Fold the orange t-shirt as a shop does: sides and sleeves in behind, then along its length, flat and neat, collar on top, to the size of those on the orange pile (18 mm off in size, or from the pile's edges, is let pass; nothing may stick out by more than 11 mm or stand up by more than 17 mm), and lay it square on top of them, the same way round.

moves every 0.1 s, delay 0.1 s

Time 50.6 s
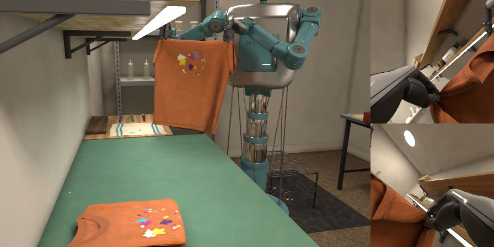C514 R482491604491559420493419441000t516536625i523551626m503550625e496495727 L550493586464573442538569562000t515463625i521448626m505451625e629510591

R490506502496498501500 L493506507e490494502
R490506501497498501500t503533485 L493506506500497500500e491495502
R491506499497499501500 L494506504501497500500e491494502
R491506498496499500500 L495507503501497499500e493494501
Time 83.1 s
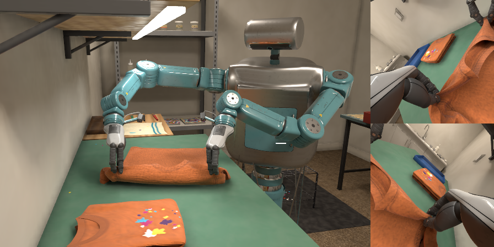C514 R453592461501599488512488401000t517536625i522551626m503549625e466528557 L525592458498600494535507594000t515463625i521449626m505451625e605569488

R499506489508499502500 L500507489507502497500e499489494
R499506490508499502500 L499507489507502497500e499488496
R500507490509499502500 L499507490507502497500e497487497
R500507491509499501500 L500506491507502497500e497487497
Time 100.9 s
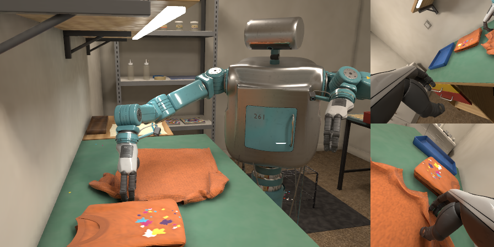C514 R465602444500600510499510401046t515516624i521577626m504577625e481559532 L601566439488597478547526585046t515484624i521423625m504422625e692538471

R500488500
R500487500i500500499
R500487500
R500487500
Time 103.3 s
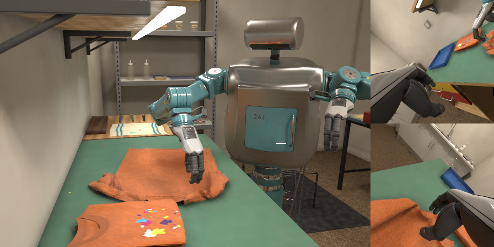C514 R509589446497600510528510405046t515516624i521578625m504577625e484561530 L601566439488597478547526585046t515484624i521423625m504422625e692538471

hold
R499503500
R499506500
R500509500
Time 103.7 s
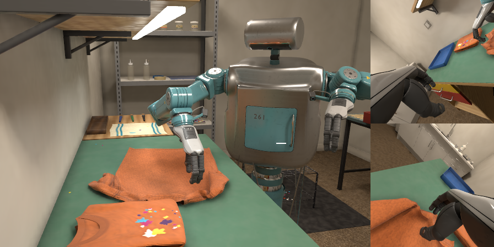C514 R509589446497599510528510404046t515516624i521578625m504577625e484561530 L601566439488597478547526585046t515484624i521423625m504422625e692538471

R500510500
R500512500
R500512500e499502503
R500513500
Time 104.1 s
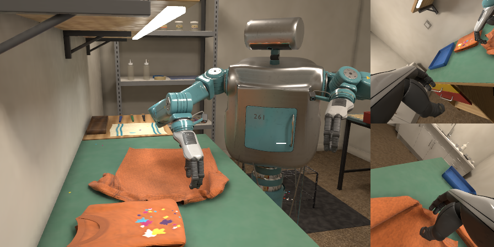C514 R509594446497599510528510404046t515516624i521578625m504577625e484563531 L601566439488597478547526585046t515484624i521423625m504422625e692538471

R500512500
R500512501
R499511500
R499509500
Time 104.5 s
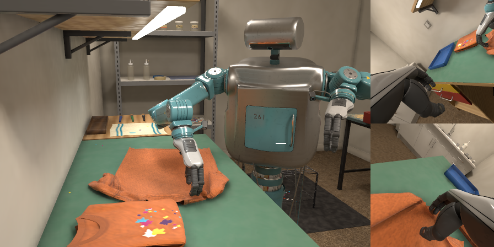C514 R509599446497599510528510404046t515516624i521578625m504577625e484564532 L601566439488597478547526585046t515484624i521423625m504422625e692538471

R500507500
R500504500
R500502500
R501501499
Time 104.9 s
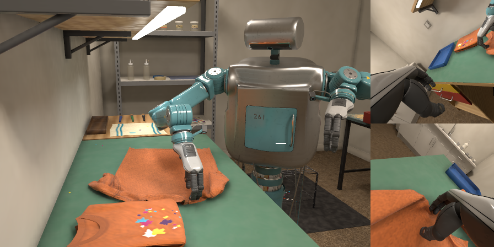C514 R509602446497599510528510404046t515516624i521577625m504577625e484566532 L601566439488597478547526585046t515484624i521423625m504422625e692538471

R503500498
R504500496i500500501
R505500495m500501501
R505500495
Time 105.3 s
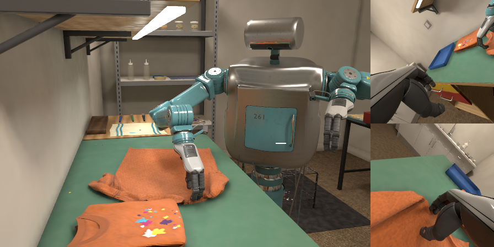C514 R509602446497599510528510404046t515516624i521577625m504577625e485566531 L601566439488597478547526585046t515484624i521423625m504422625e692538471

R505501495
R505501495
R506501495
R506500495
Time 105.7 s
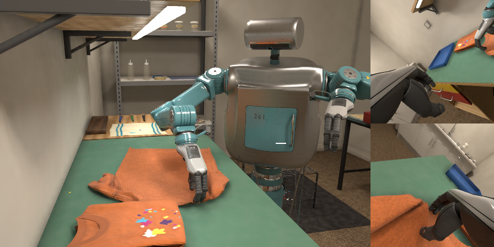C514 R511602443497599510528510404045t515516624i521577626m504577626e487566529 L601566439488597478547526585046t515484624i521423625m504422625e692538471

R505500495i501501499
R504500496m501502500
R503500497
R502497498
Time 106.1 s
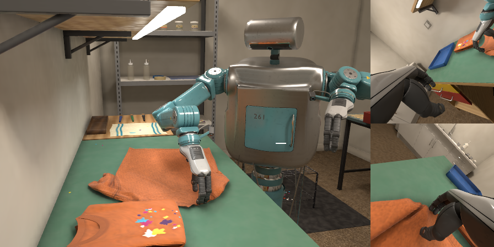C514 R514602441497599510528510404046t515516624i522577625m504577625e488565527 L601566439488597478547526585046t515484624i521423625m504422625e692538471

R501493499i499500500m500501500
R500488500m499500500
R500484500m499499500
R499479500
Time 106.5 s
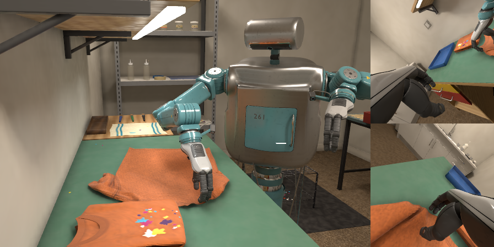C514 R514599441497599510528510404047t515516624i521578625m504578625e489564526 L601566439488597478547526585046t515484624i521423625m504422625e692538471

R500476500
R500484501
R500494500
hold
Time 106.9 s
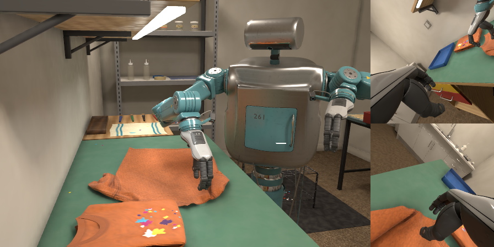C514 R514591441497600509528510404046t515516624i521578625m504577625e488561525 L601566439488597478547526585046t515484624i521423625m504422625e692538471

hold
R500499500 L500499500
R500494500e503497500 L500494500e498506501
R500485501e508492501 L500485501499500500500e495510502
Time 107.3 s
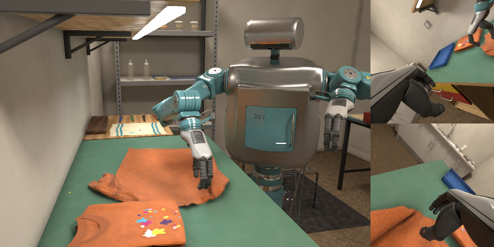C514 R514590441497599510528510404046t515516624i521578625m504577625e488561525 L601566439488597478547526585046t515484624i521423625m504422625e692538471

R501477501e511486501 L501477501e493507504
R501473501e512483500 L501473501e492502504
R500477500e511483501 L500477500e492499505
R499480500e511483502 L500481499e492498505
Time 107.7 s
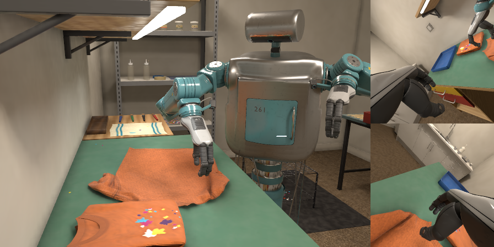C514 R514580441497600509528510404046t515516624i521578625m504577625e492555525 L602555439487596477547526584046t515484624i521423625m504422625e689540472

R500482499e511483501 L499482500e492498506
R500486499e511484502 L500485500e492500507
R500493499e511489502 L499493499e492505508
Re507497501 Le494508505
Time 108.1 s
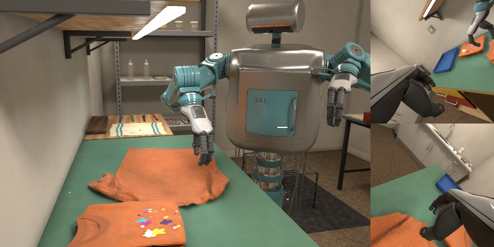C514 R514573441497599510528510404046t515516624i521578625m504577625e497548525 L601548439487596477547526584046t515484624i521423625m504422625e686539475

R500502500 L500501499
hold
L500498500500500500500
hold
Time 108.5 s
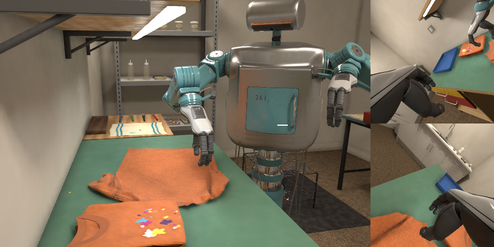C514 R514574441497599510528510405046t515516624i521578625m504577625e499547525 L601549439488597477547526585046t515484624i521423625m504422625e684541476

B500501498
B499504492
B499508484
B499511475
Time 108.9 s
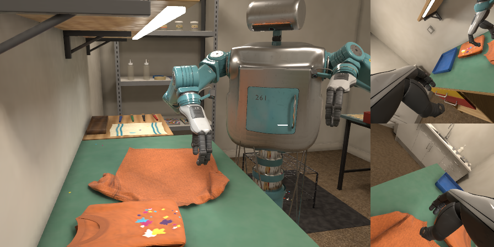C514 R513573442497599510526510404046t515516624i521578625m504577625e499547526 L600549439487597477548526584046t515484624i521423625m504422625e684541475

B498515467
B498519460
B498522453
L501500499 B498525447
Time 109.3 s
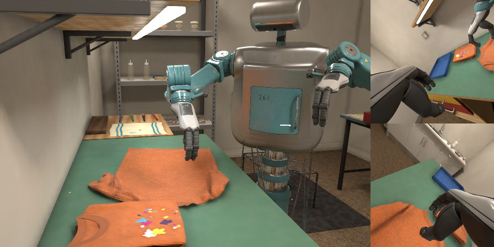C514 R505573451498599510516510402046t515516624i521578625m504577625e500547535 L592549438485597479557526578046t515484624i521423625m504422625e680541467

B498528441
B498530435
B498532431
B498534427
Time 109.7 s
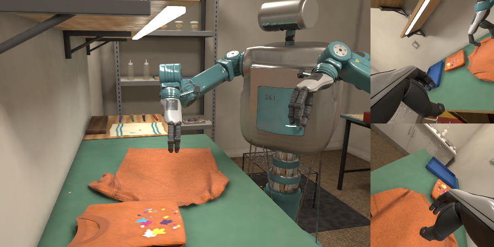C514 R495573469500599510497510401046t515516624i521578625m504577625e505547551 L577549439481597482570526566046t515484624i521423625m504422625e669541452

B498536424
B497537421
B497537419
B498537419
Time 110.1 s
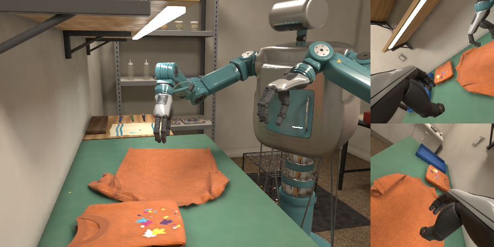C514 R487573493502599510473510404046t515516624i521578625m504577625e516547571 L560549445478597487584526547046t515484624i521423625m504422625e653541435

B498538419
B498538420
B498537422
B498535424
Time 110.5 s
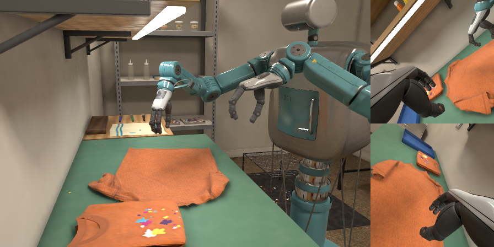C514 R485573520505600509450510414046t515516624i521578625m504577625e532547588 L543549455475597493593526525046t515484624i521423625m504422625e631541423

B498533427
B498532431
B498530437
B498527442
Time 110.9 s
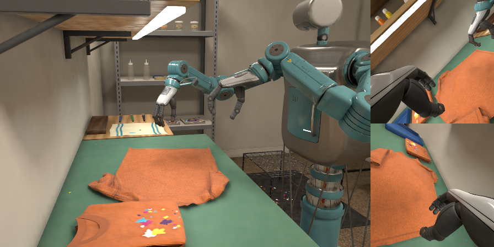C514 R488573543506600508433510427046t515516624i521578625m504577625e550547599 L531549467474597499597526504046t515484624i521423625m504422625e609541416

B498524448
B498521454
B498518461
B498514469
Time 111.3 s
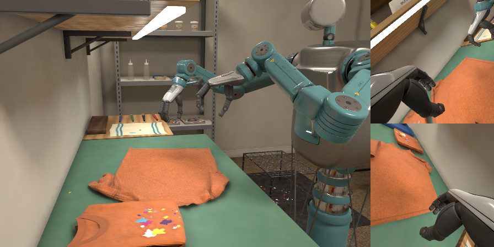C514 R493573559508599507422510438046t515516624i521578625m504577625e564547605 L524549477474597503596526489046t515484624i521423625m504422625e592541415

B499511477
B499507485
B499503493
hold
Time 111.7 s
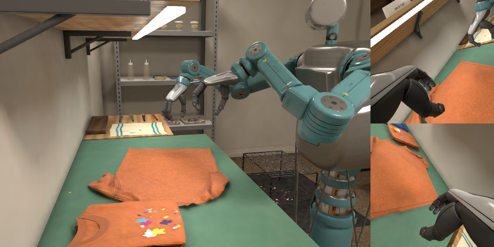C514 R496573565508599506418510443046t515516624i521578625m504577625e571547607 L522549482474597504595526483046t515484624i521423625m504422625e584541415

hold
hold
hold
hold
R507501496500502500500t500504500i500497500m500496500 L503504497500498499500t500497500i500503500m500503500
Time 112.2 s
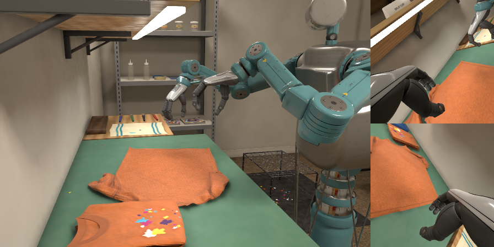C514 R497573565508599506418510443046t515516624i521578625m504577625e572547607 L522549482474597504595526483046t515484624i521423625m504422625e584541415

R513502492500504501500t500505500i500496500m500495500 L505509493500496498500t500493500i500504500m500502500
R518502489500506501500 L507513491500495498500t500497500i500502500
R520502487499507501500t500502500i500499501m500499500 L508514490500494497500t500494500i500504500m500502500
R522504486499508502500t501510498i500494499m500497499 L509516490501493497500t500502500i499500500m500501500
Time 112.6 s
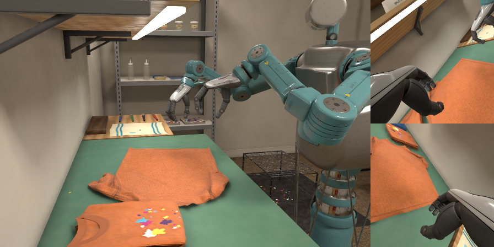C514 R501574562507600506415509448038t515520624i521574625m504573625e574550608 L524552479476597503596524487039t515479624i521426625m504424625e586542414

R523506486499508502500t500501500i501500500m500499500 L509517489501493497500i499500500
R524506485499509501500t500508499i500495499m500497499 L510519488500492496500i500499500
R524507485499510501500t499496501i500501501m500501501 L509520488500491495500
R523509485499510502500m500501500 L509521489500491495500
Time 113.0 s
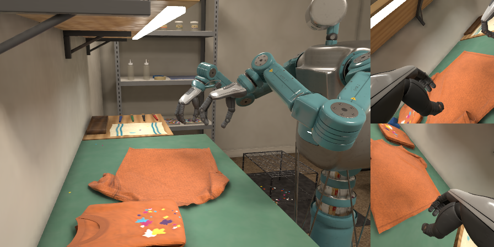C514 R511576556505600503409506459032t516525624i521572625m504571625e578557609 L528559474481598502598519498040t515480624i521426625m504425625e590545411

R521510486500510502500 L509522490500491496500
R520510488500510501500 L508522490500491496500
R518511489499511501500 L506522491500491495500
R515512490499511502500 L505522492501490495500
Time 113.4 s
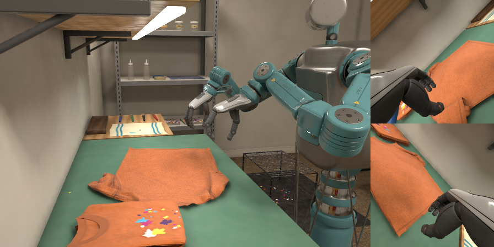C514 R520580550503600502404503473035t515522624i521572626m504572625e582563608 L532569470487599500598513511040t515481624i521426625m504425625e593548410

R513512492499511502500 L505522494501490495500
R510512494499510502500 L504522496500491495500
R507513496500510502500 L502522497500491496500
R504513498500508502500 L500521498500493497500e500506504
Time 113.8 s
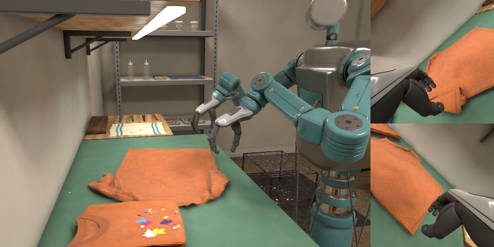C514 R526585546500600500401500489035t515522624i521572626m504572625e585569605 L534578467495600499597505526040t515481624i521426625m504425625e595552411

R502513499500505501500 L500519499500495498500e501504502
R500514500 L500518500
R500514500500501500500 L500517501
R500514500 L500516500
